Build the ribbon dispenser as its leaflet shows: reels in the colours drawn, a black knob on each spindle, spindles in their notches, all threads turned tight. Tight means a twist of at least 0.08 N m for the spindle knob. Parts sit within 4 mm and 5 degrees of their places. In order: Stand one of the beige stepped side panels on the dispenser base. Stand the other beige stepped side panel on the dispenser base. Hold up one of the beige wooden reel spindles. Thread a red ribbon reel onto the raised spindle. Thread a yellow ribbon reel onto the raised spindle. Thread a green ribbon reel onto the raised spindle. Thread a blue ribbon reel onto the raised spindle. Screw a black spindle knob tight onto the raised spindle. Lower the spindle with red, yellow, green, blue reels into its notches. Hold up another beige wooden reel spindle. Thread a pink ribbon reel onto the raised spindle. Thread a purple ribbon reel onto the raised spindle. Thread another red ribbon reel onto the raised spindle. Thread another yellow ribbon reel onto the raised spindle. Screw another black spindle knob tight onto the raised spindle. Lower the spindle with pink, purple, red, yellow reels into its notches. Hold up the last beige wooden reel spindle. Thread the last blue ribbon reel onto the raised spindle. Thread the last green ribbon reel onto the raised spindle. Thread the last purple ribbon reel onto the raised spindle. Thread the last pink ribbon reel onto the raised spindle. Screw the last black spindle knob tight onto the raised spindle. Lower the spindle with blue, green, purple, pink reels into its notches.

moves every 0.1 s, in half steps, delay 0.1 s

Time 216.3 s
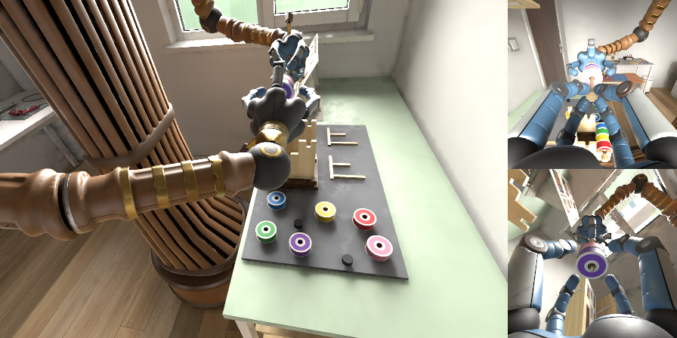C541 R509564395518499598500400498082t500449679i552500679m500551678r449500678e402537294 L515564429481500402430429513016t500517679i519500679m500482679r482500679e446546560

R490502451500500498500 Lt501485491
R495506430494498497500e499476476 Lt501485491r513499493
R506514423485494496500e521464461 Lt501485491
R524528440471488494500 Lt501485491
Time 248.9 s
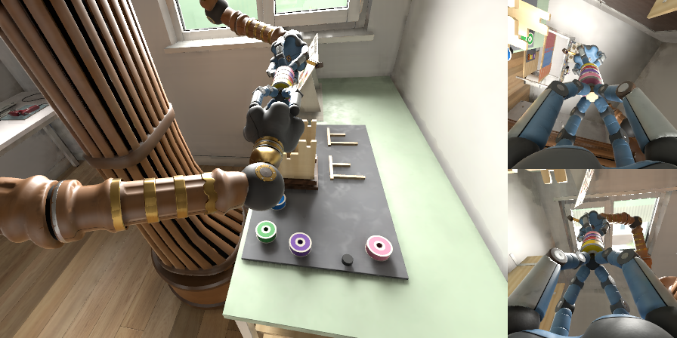C541 R507566389519493598450413504019t500481679i520500678m500520679r481500679e401533291 L515563429482499402583446485016t500517679i518500678m500482679r482500679e450542564

R498496500518494607500e550434437 L498498498481500404500t501482489i486500493m500526484r519499489
R498496500518494607500e555432442 L498498498481500404500t501480488i484500491m500528482r521499487
R498496502518496605500e558436450 L498500500482500406500t501480487i482500490m500529481r522499487
R498496502517496599500t500512493i483500490r517499491 L498498502484500411500t501480487
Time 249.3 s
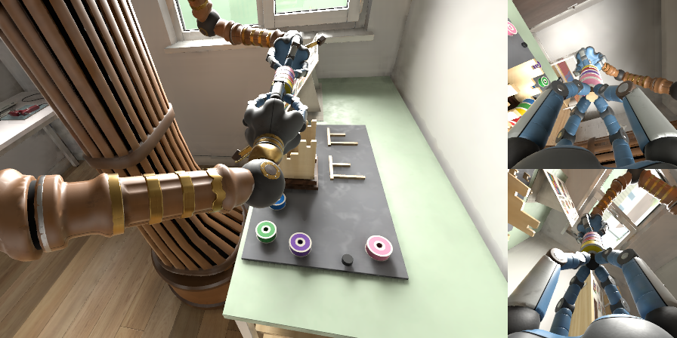C541 R507565389520496598530405490019t500481679i520500678m500519679r481500679e412518278 L515564429481499402524403496015t500517679i518500679m500482679r483500679e442551554

R498496502516496591500e536466479 L498498502485500417500t501480487e477522467
R496496503516496589500e515484492 L498498500486500421500t501480487
R496496501516498589500e506494497 L496500501484500421500t501480487
R498496500515498587500e506496497 L496498501484500421500t501480487
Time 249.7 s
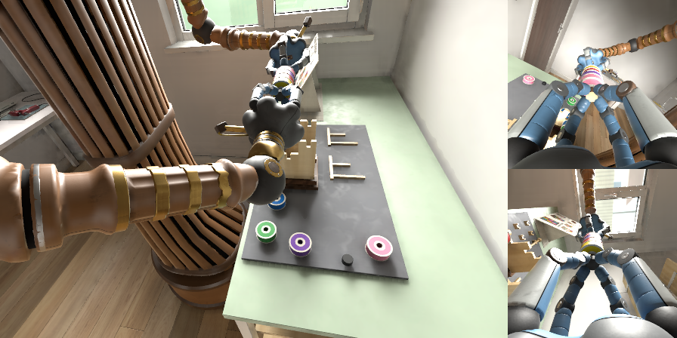C541 R507565389519498598584448482019t500481678i520500678m500519679r481499679e417513274 L515564429482500402463407507015t500517678i518500679m500482679r483500679e436555547

R498496502515496587500e508496497 L498498502486500421500t501480488
R498496502516496589500e508496497 L500498502486500421500t501480488
R498496502516498589500e506496497 L500498502486500421500t501480488
R498496502516498589500e504496498 L498500502486500421500t501480487m499529481
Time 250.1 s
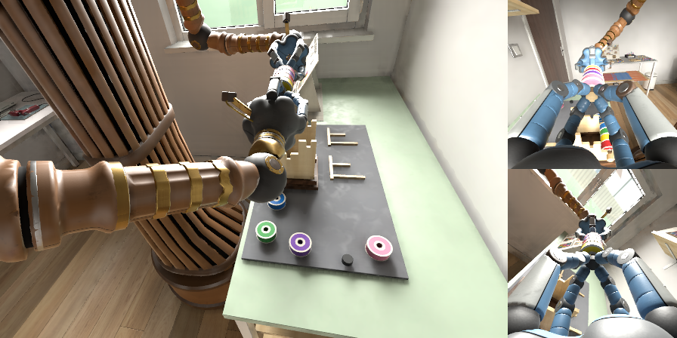C541 R508564389518499598597515482019t500481678i520500678m500519679r481499679e418511273 L515563429482500402417447515015t500516678i518500679m500482679r483500679e433559541

R498496502516498589500e504496499 L498500502485500419500t501480487
R498496502516498591500e504496499 L498498500483500417500t501480488i483500491
R498496502514500593500e504496498 L496498501483500417500t501480488
R498496502514500593500e502496498 L498498502485500417500t501480488
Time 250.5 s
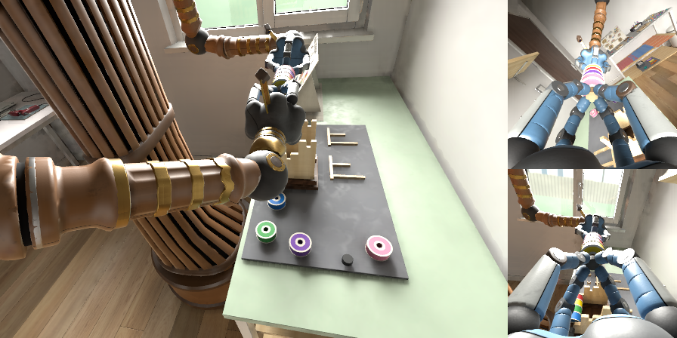C541 R508564389518500598564576488019t500481678i520500678m500519679r481499679e419510273 L515564429482499402402508518015t500516678i518500679m500482679r483500679e430562535

R498496502516500593500e504498499 L498498502485500417500t501480488
R498498502516500593500e504500499 L498498502485500417500t502480488
R498498502516500593500e502502500 L498500502485500417500t502480488
R498496502516500591500e500502500 L498498502485500417500t502480488r521500488
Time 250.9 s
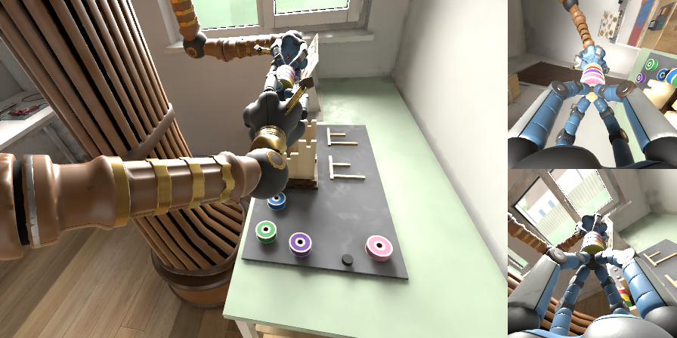C541 R508564389517500598498600500019t500481678i520500678m500520679r481499679e419510273 L515564429482500402427566514015t500516678i518500679m500482679r483500679e429563530

R496498503516500591500e500502502 L498498502483500417500t502480488
R496498503518502592500e498502502 L496498503483500417500t502480488
R498498502518502592500e498502502 L496498503485498417500t502480488
R498500502516500593500e500504502 L498498502485498417500t502480488
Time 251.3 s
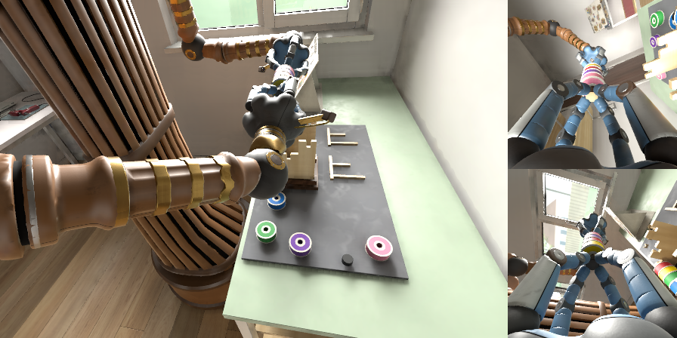C541 R508563389518499598434574512019t500481678i520500678m500520679r481499679e419510273 L515564429482500402481598503015t500517679i518500679m500482679r483500679e427564526

R498500502516500593500e500502500 L498498502485500417500t502480488
R498498502516502593500e498502500 L498500500485500417500t502479488
R498498502516500593500e498502500 L498498502485500417500t502479488
R498498502516500593500i484500491m499483490r517500491e500502502 L498498502485500417500t502479487
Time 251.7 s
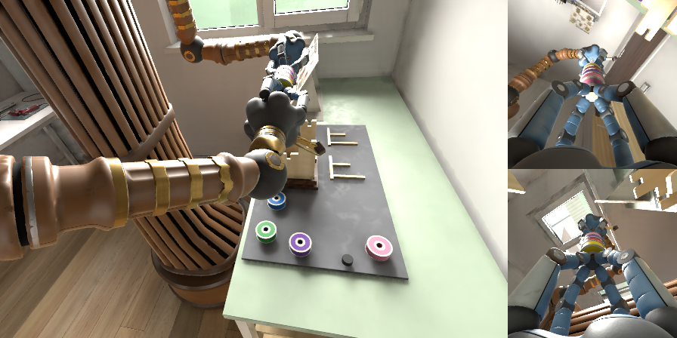C541 R508563389518500598402510518019t500481678i520500678m500520679r481499679e418510273 L515564429482500402543590492015t500516679i518500679m500482679r483500679e427566523

R498498502514500577500e500500500 L498498502487500429500t502479487
R498498502507500541500 L496498502491500463500t502479487
L496500503497500490500t502479487
Lt502481488i485499492m499528482r519499489
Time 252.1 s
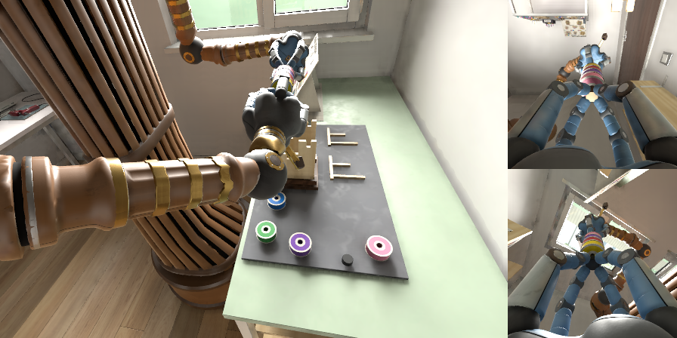C541 R508563389518500598405474517019t500481678i520500678m500520678r481499679e419510273 L515564429482499402570570487015t500516679i518500679m500482679r483500679e426566522

L498498502t501485491i489500494m499523486r514499492
Lt501485491
Lt501485491
R497498504 L499498504t501485491r514500492
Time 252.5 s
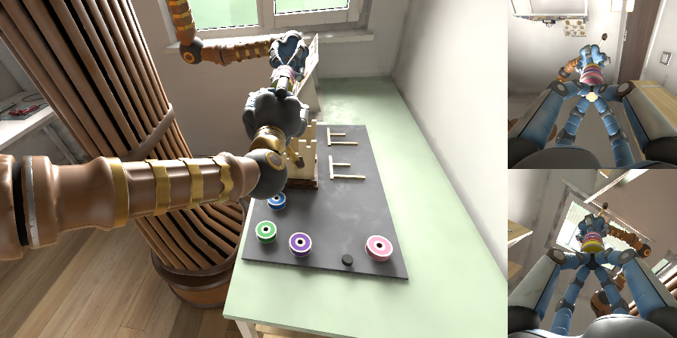C541 R508563389518500598405474517019t500481678i520500678m500520678r481499679e419510273 L515564429482499402570571487016t500517679i519500679m500482679r483500679e426566522

Lt501485491
R499498504 Lt501485491
Lt501485491
Lt501485491
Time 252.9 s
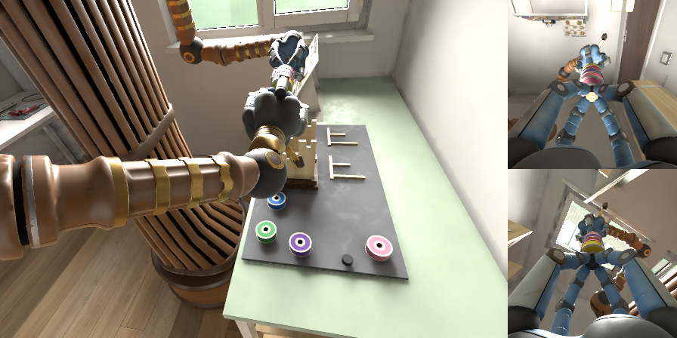C541 R508563389518500598405474517019t500481678i520500678m500520678r481499679e419510273 L515563429482499402569571487016t500517679i519500679m500482679r483500679e426566522

Rt500511494i486500493m500485492r515500492 Lt501485491
R498500502t500504498i494500497m500494497r506500497e495508505 Lt501485491
Rt500499500i501500500m500501500r499500500e489514508 Lt501485491
Rt500499500m500501500 Lt501485491
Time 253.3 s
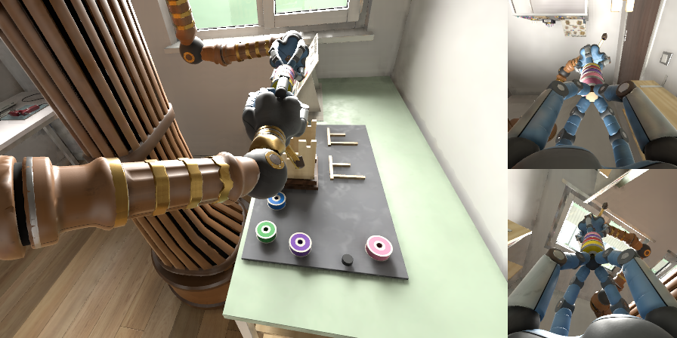C541 R508564389518500598405474518021t500480679i521500679m500521679r480499679e417512274 L515563429482499402569571487016t500517679i519500679m500482679r483500679e426566522

Rt500498500i501500500m500501500r498500500 Lt501485491
R499500504500500502500t500498500i502500500m500502500r498500500 Lt501485492
Rt500496500i504500500m500504500r495500500 Lt501485492
Rt500490500i511500500m500510500r489500500 Lt501485492
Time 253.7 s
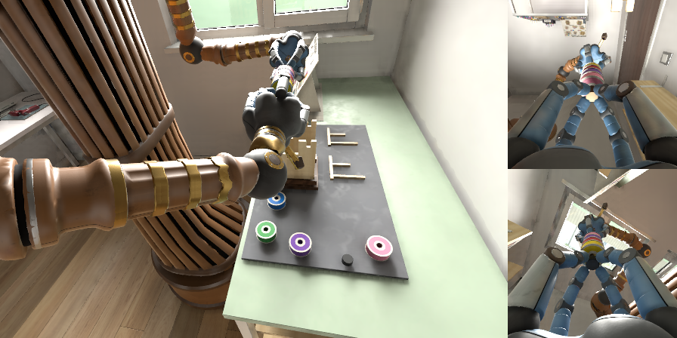C541 R508564389518500598405473518027t500477679i523500679m500523679r477499679e417512274 L515563429482499402569571487016t500517679i519500679m500482679r483500679e427566522

Rt500486500i516500500m500515500r485500500 Lt501485491i489499494
Rt500486500i514500500m500514500r486501500 Lt501485491
Lt501485491
Rm500505500 Lt501485492
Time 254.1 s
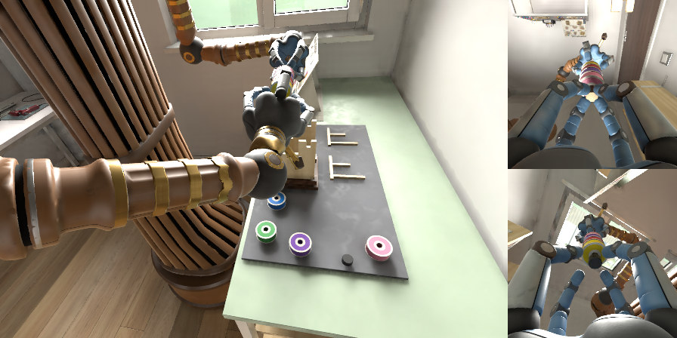C541 R508564389518500598405473518057t500461679i539500679m500538679r462500679e417512274 L515563429482500402569571487016t500517678i519500678m500482679r482500679e427566522

R498498502499500496500t500499500r498500500 L498498502500500502500t501485492
R498500502494500467500e472532520 L498498502503500522500t501485492m500523486
R498504502487500431500 L496498503508500547500t501485491
R496504503482500410500 L496498503510500563500t501484491i488499494m500524485r516500492
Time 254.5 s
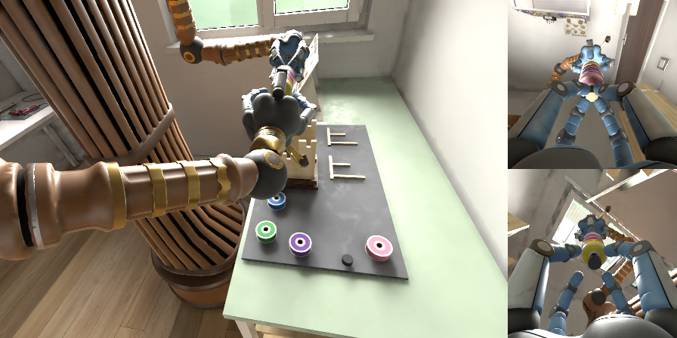C541 R508564389518500598402500518060t500460679i540500679m500540679r460500679e411518278 L515563429482500402556583490016t500517679i519500678m500482679r482500679e427565523

R496502503481500400500 L496498503511500569500t501482489i486499492m499527483r518500490e505498509
R500500502481500402500 L498500502511500569500t501481489i483499491m499529482r520500489
R500498502482500412500e474540536 L501500504510500563500t501480488i482500490m499530480r521500487
R498498502485500417500 L501500504510500559500t501481488
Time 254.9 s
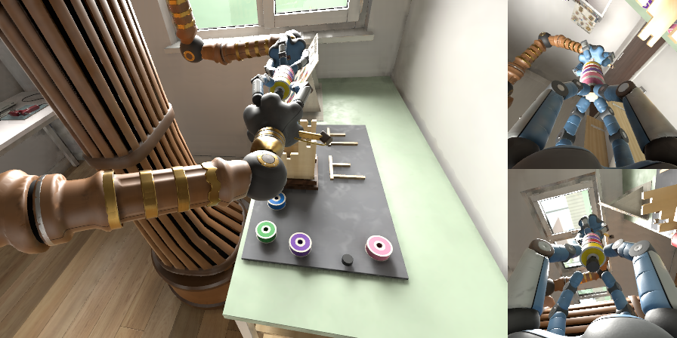C541 R508565389518500598428568513060t500460679i540500679m500540679r460500679e402529287 L515563429482500402507600498015t500516678i518500678m500481679r483500679e427565525

R498498502484500409500e475544544 L498498502510500563500t501481488e506498513
R498500502481500402500 L496498502511500569500t502481489r521500488
R499498504481500402500 L496498503511500569500t502481489
R498498502482500406500 L498498502511500565500t502481489e507496511
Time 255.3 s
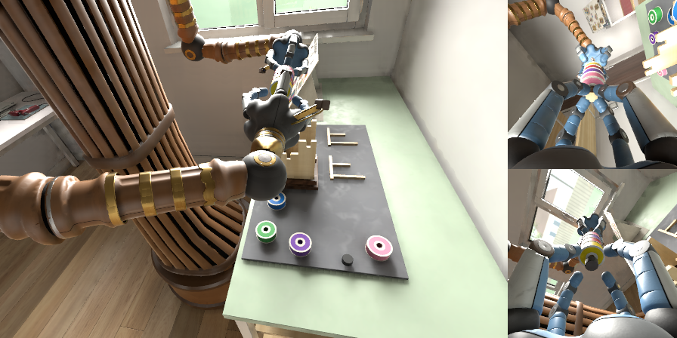C541 R508565389518500598492600502060t500460679i540500679m500540679r460500679e396540298 L515563429482500402458590507015t500516678i518500678m500481679r483499679e428564527

R498498502482500410500e494522529 L498498502510500563500t502481488i483499491
R498498502484498409500e503504506 L498500502510500563500t502481488
R498500502482498410500e506500497 L498500500510500563500t502481488
R498500502482500410500e504500498 L498498500510500563500t502481488
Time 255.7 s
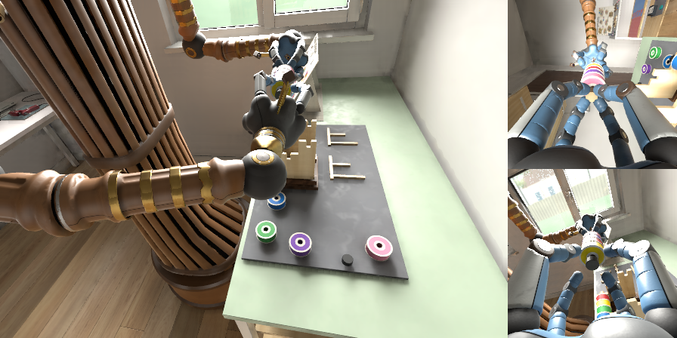C541 R508565389518500598558580489060t500460679i540500679m500540679r460500679e394543302 L515564429482500402420559514015t500516678i519499679m500481679r483499679e429563531

R498498500484500409500e502498498 L498498502510500563500t502481488
R498498500484500407500e502498498 L496498502510500563500t502481488
R498500502482500408500e502500498 L498498502510500563500t502481488
R498500502482500410500e502500498 L498498500510500563500t502481488r520500488
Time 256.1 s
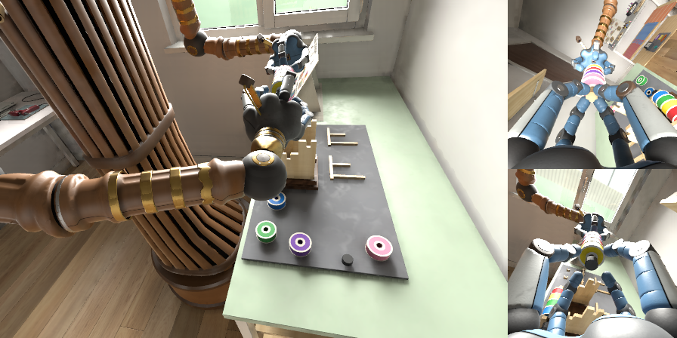C541 R508565389519500598596521482060t500460679i540500679m500540679r460500679e394543302 L515563429482500402402513518015t500516678i519499679m500481679r483499679e430562535

R498498502482500410500e502498498 L498500502510500563500t502481488
R498498502482500410500e502498498 L498498502510500563500t502481488
R496498501482500410500e502498498 L498498500510500563500t502481488
R496498501482500408500e502500498 L496498501510500563500t502481488
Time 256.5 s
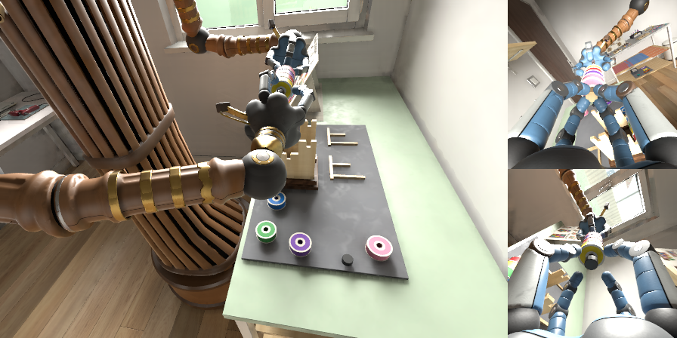C541 R508565389519500598586452484060t500460679i540500679m500540679r460500679e394542302 L515563429482500402409463517015t500516678i519500679m500481679r483499679e432560539

R498498502482500408500e504500499 L498498502511500565500t502481488
R498500502482500410500e504500499 L498498502510500563500t502481488
R498500500482500410500e504500499 L498500502510500563500t502481488
R498498500484500409500e504500499 L498500502510500563500t502481488
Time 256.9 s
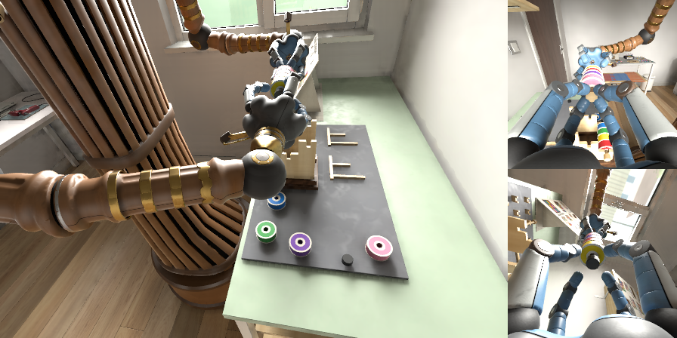C541 R508565389519500598534406494060t500460679i540500679m500540679r460500679e394542302 L515563429481500402437423512015t500516678i519500679m500482679r483499679e435558543

R498498502484500409500e504500499 L498498502510500563500t502480488
R496500503482500408500e502500498 L498498500510498563500t502480488
R496498501483500419500e502500498 L496498501509500555500t502480488
R498498500490500457500 L496498503504500532500t502480488
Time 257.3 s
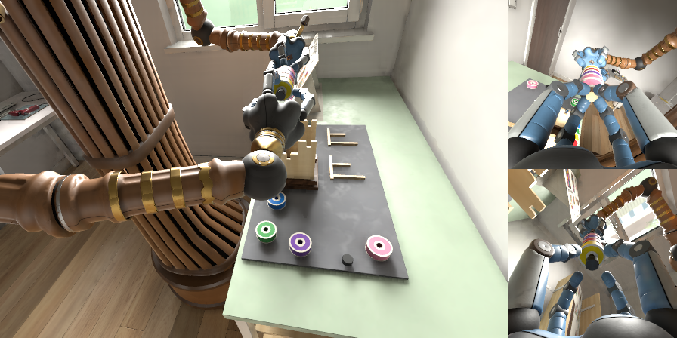C541 R508565389518500598468406506060t500460679i540500679m500540679r460500679e394543302 L515563429481500402479402504015t500516679i519500679m500482679r483499679e438555549

R498500500498500488500 Lt502480488r520500489
Lt502481488i484499491r519500489
R498498502500500500500 L498498500500500498500t502485492i488499494m499523487r513500494
R498498502 Lt502485492m499523486r513500493
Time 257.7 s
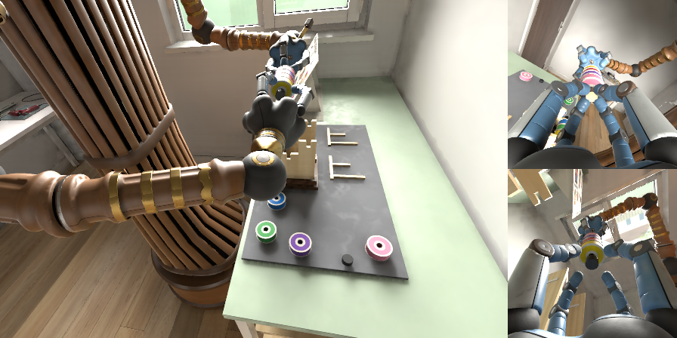C541 R508565389518500598462408507060t500460679i540500679m500540679r460500679e394543302 L515563429482500402483401503015t500517679i519500679m500482679r483500679e438554549

Rt500504500i496500500m500496500r504500500 Lt502485492
R498500500502502500500t500510500i491500500m500491500r510500500e504496497 Lt502485491
R498502502504502499500t500512500i488500500m500488500r512500500e503496496 Lt502485491
R498502502504500499500t500502499i497500499m500497499r503500499e507496493 Lt502484491
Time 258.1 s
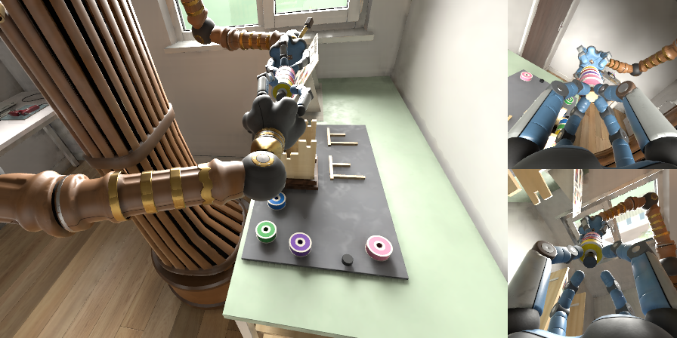C541 R508565390519498598462408506044t500469679i533500679m500533679r468500679e394542302 L515563429482500402483402503016t500517679i519500679m500482679r483500679e438554549

R498500502504500499500t500505498i492500497m500492497r508500497e507496491 Lt502485491
Rt500503500i497500500m500497500r503500500e505496493 Lt502485491
Rt500502500i497500500m500498500r503500500 Lt502485491
R498498500t500503499i495500498m500495498r505500498 Lt502484491m499522487
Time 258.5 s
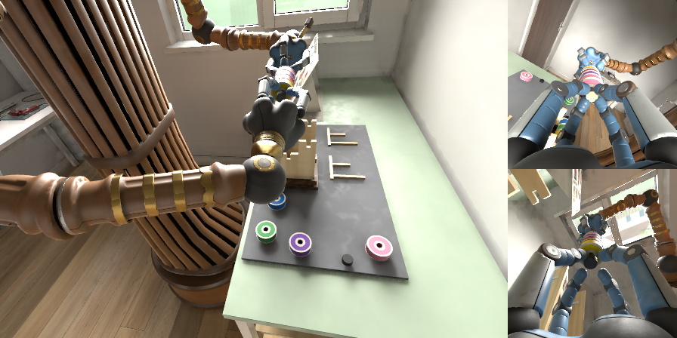C541 R508565390519496598462408504036t500473678i528500678m500528678r473500678e395542301 L515563429482500402483402503016t500517679i519500679m500482679r483500679e438554549

Rt500501501i499500501m500499501r501500501 Lt502484491
Rt500501500i498500500m500498500r502500500 Lt502485491
Rt500502499i497500499m500497499r504500499 Lt502485491
Rt500505498i493500497m500493497r508500497 Lt502485491
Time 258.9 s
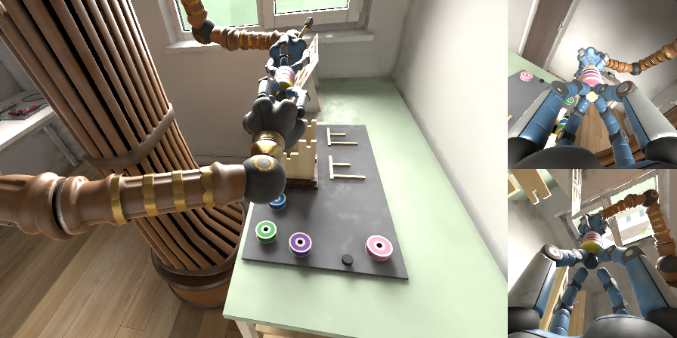C541 R508565390519496598462408504032t500474678i525500678m500525678r476500678e395542301 L515563429482500402483402503016t500517679i519500679m500482679r483500679e438554549

Rt500505498i493500497r507500497 Lt502485491
Lt502485491
Rt500503499m500498499 Lt502485491
R498496500498500500500i497499499 Lt502485491
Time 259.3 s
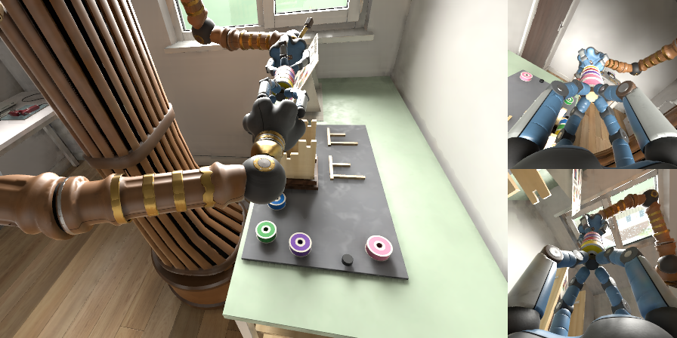C541 R508565390519496598462408504024t500477677i521501676m500520675r479500676e395542301 L515563429482500402483402503016t500517679i519500679m500482679r483500679e438554549

R498494500496500501500e509484479 Lt502485491
R498492500496498501500r504499498e514474468 Lt502485491
R500492500496498501500e516474470 Lt502485491
R500494500496500501500e510484481 Lt502485492
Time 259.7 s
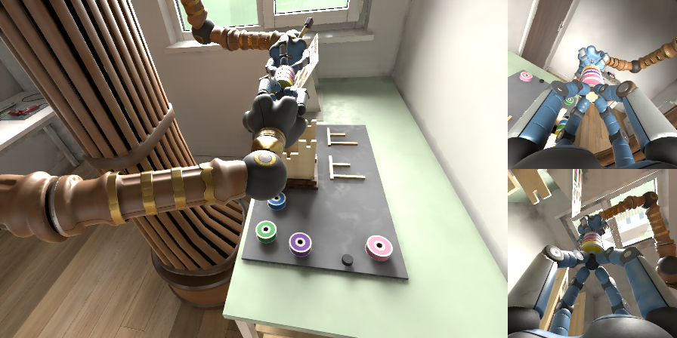C541 R508564389518499598462408506023t500477677i521501676m500520675r480500676e398537295 L515563429482500402483402503016t500517679i519500679m500482679r483500679e438554549

Re503494492 Lt502485492
Lt502485492
Lt502485491
Lt502485491
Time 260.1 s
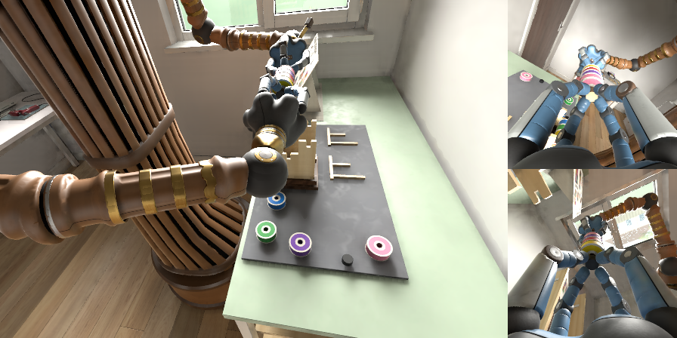C541 R508564389518501598463408507023t500477677i522501676m500520675r480500676e398536294 L515563429482500402483402504016t500517679i519500679m500482679r483500679e437554549

Ri496499498r503499499 Lt502485491
Lt502485492
Lt502485492
R498498500502500512500 Lt502485492
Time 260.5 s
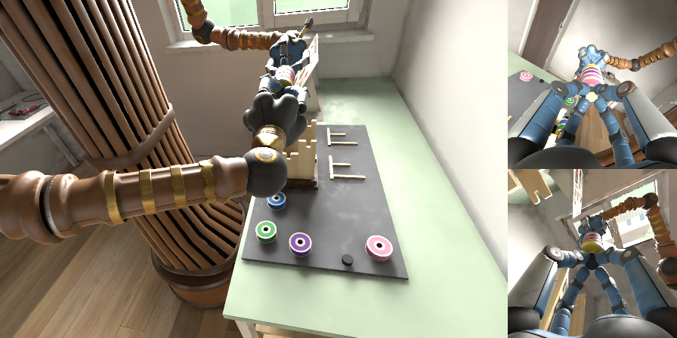C541 R508564389518500598463408507023t500477677i521500676m500520675r480500677e398536294 L515563429482500402483402504016t500517679i519500679m500482679r483500679e437554549

R498498500508500549500e516474472 Lt502485491
R496498503515500581500e531456456 Lt502485491
R498500500518500588500m500499500e536452451 Lt502485491
R498500500517502586500i496500498r503499498 Lt502485492
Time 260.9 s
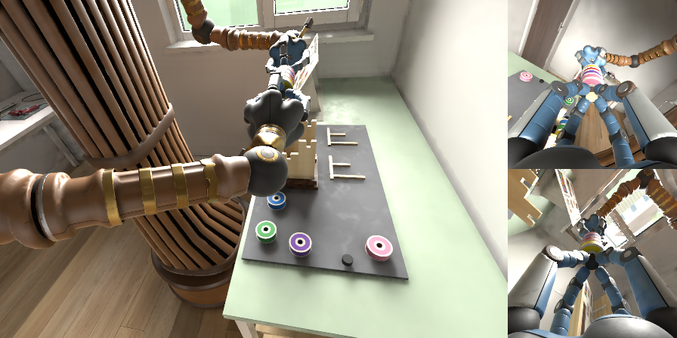C541 R508564389518500598513401498023t500477677i521500676m500520675r480500677e403528286 L515563429482500402483402504016t500517679i519500679m500482679r483500679e437554549

R498498500515502583500 Lt502485492i488500494
R496498503514500577500e521474479 Lt502485492
R496498503513500571500e508494497 Lt502485491
R498498502512500565500e502502502 Lt502485491
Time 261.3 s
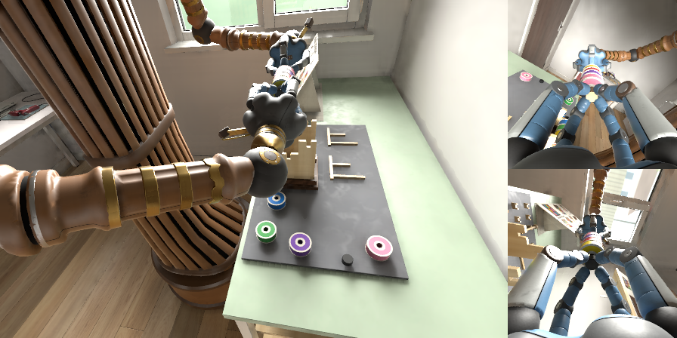C541 R508564389518501598567427488023t500477677i521500676m500520676r479500676e407523281 L515563429482500402483402504016t500517679i519500679m500482679r483500679e437554549

R498498500512500559500i496501499e500504502 Lt502485491
R498498500509500553500e504498497 Lt502485492
R498498500508500545500e500502502 Lt502485492
R498498502507500539500 Lt502485492
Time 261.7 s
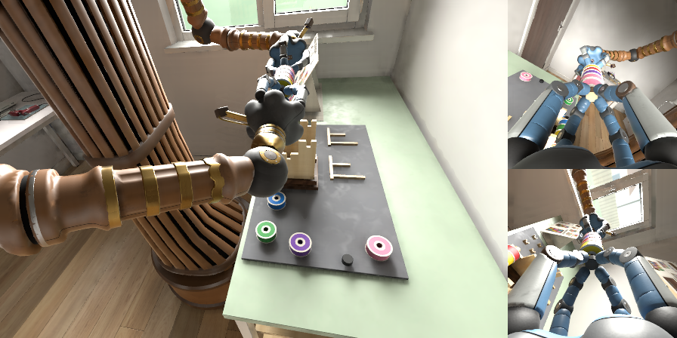C541 R508564389518501598591461484023t500477677i521501677m500520676r479500676e407523281 L515563429482500402483402504016t500517679i519500679m500481679r483500679e437554549

R498498502506500529500e506498497 Lt502485491
R498500502504500518500i497500498e499506504 Lt502485491
R498500500501500508500 Lt502485491
Lt502485492
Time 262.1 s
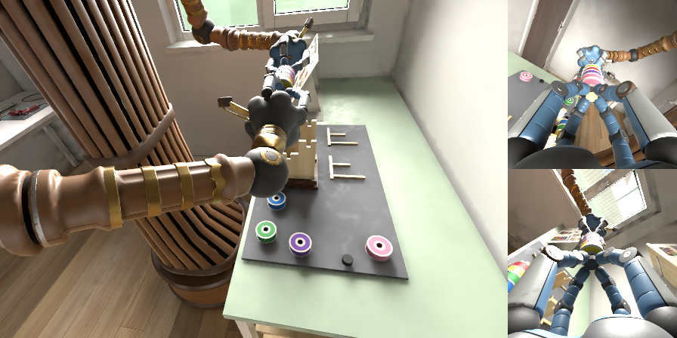C541 R508564389518501598596477483023t500477677i521501676m500520676r479500676e407523281 L515563429482500402483402504016t500517679i519500679m500481679r483500679e437554549

R498498502500500500500 Lt502485492
Lt502485492
R498498500501500504500r503498499 L498498502498500488500t502485491
R496498501502500518500e498502500 L498498500492500451500t502485491e491512481
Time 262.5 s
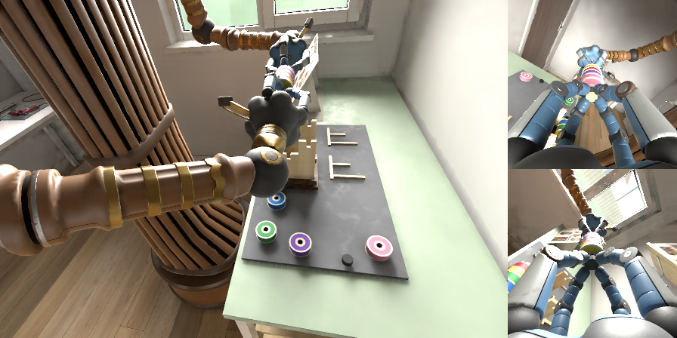C541 R508564389518501598596478483023t500477677i521501676m500520676r479500676e408522281 L515563429482500402479402504016t500517679i519500679m500481679r483500679e437554549

R496498501506502531500e495508505 L498498500485500417500t502485491
R498498500507502535500 L496500503481500404500t502484491i487500493m500524486r514500492
R498498502507500535500m500498499r504499498e506496497 L496500503481500402500t502482489i484500491m500527483r518500490e483518464
R498498502507500535500e501506506 L500498502483500403500t502481488i482500489m500529481r520500488
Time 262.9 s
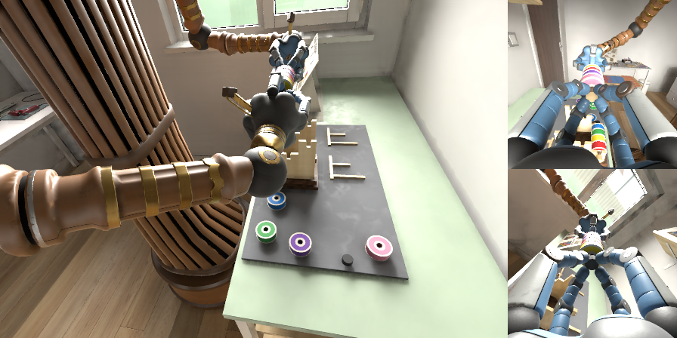C541 R508564389518501598598504482023t500478677i521500676m500520676r479500677e407522281 L515563429482500402422439515016t500516679i519500679m500481679r483500679e433559541

R498498502507500535500 L500498502483500403500t502481488
R498498502506500533500e506498497 L498498502481500404500t502481488i482500490e488514467
R498498500506500533500m499498499e499504504 L498500502482500408500t502481488
R498498500506500533500e499506504 L498500500484500407500t502481488
